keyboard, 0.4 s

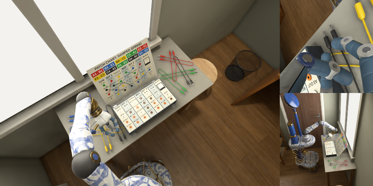R -126 929 138, 54 65 -54, -49 76 43, 26, tips 0 28 102, 15 9 147, -15 9 147. Base. Camera 995, 1 93 37, 100 -1 0

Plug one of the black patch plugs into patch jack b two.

> f24 s5 e1 l1
